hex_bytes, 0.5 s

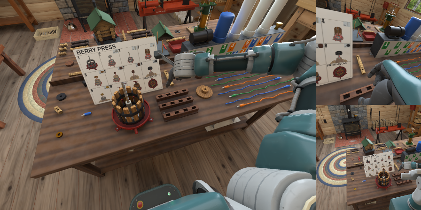R 59 460 476, -29 95 12, 39 1 92, 35, tips 15 12 124, 15 81 125, 6 43 74, -10 40 66, -22 39 60. Base. Camera 630, 0 82 58, 100 0 0

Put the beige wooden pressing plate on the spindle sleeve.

38EB5982585D883712A14800800800800800800800800800800800800800800800800800800
